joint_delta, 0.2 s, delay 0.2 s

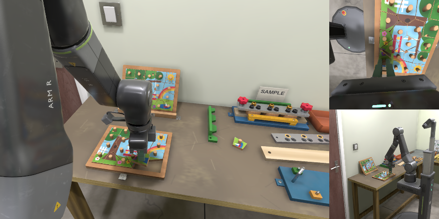R joints -1 32 117 0 32 -99, 391 -63 865, 0 0 -100, 99 17 0, 10. Torso joints 449. Base. Camera 27 -186 1331, 79 12 -60, 16 -99 2

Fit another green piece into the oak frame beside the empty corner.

R499525504500472405490 B500500500
